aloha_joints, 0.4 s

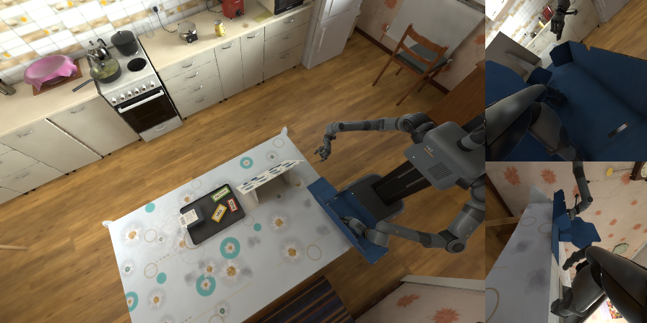R joints -20 30 25 112 96 -61 -109, 479 -401 49, 76 4 -65, 23 92 33, 41, tips 17 7 124, 27 85 125, 6 44 75, -13 40 67. L joints 31 35 -34 95 70 -70 -46, 569 93 18, 8 1 -100, -12 99 0, 96, tips 17 13 122, 29 -106 123, 6 -107 125, -18 -107 121. Torso joints 596. Base. Camera 1182 35 1403, -13 -43 -89, -90 42 -7
[0.548, 0.616, -0.599, 1.658, 1.219, -1.221, -0.806, 1.00, 0.017, 0.013, 0.122, 0.029, -0.106, 0.123, 0.006, -0.107, 0.125, -0.018, -0.107, 0.121, -0.342, 0.517, 0.439, 1.948, 1.673, -1.067, -1.909, 0.42, 0.017, 0.007, 0.124, 0.027, 0.085, 0.125, 0.006, 0.044, 0.075, -0.013, 0.040, 0.067, 0.596, 0.000, 0.000, 0.000]

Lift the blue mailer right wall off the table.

[0.562, 0.608, -0.627, 1.628, 1.200, -1.239, -0.799, 1.00, 0.018, 0.013, 0.122, 0.029, -0.106, 0.123, 0.006, -0.098, 0.127, -0.018, -0.107, 0.121, -0.391, 0.388, 0.457, 1.957, 1.705, -1.044, -2.324, 0.42, 0.017, 0.007, 0.124, 0.028, 0.086, 0.125, 0.006, 0.044, 0.075, -0.013, 0.040, 0.067, 0.595, 0.000, 0.000, 0.000]
